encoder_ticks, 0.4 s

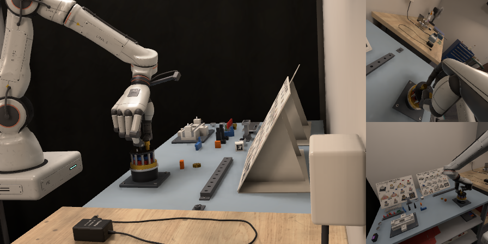R joints -24 9 119 -64 89 107, 481 28 113, 1 -6 -100, -4 -100 6, 6, tips 25 47 155, 25 86 157, 9 62 105, -14 57 93, -30 56 84. Torso joints 506. Base. Camera 948 -1182 424, -26 95 -19, 96 25 -9
1781,2149,3408,1325,3063,3267,6,25,47,155,25,86,157,9,62,105,-14,57,93,-30,56,84,506,0,0,2048

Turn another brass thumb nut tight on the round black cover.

1801,2186,3360,1318,3066,3246,4,25,49,154,25,86,156,9,62,105,-14,57,93,-30,56,83,506,0,0,2049
